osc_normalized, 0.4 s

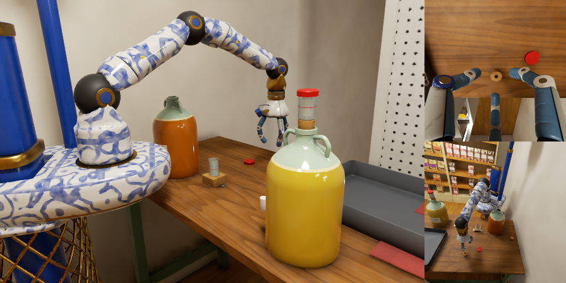R 614 185 866, -1 0 -100, 0 100 0, 57, tips 0 -37 147, 32 18 147, -31 18 147. Base. Camera 205 -844 1208, 16 94 -30, 98 -19 -5

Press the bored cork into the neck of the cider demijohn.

[0.091, 0.108, -0.166, 0.000, 0.000, 0.000, 0.20, 0.000, 0.000, 0.000, 0.000, 0.000, 0.000, 0.000, 0.000, 0.000, 0.000, 0.000, 0.000]
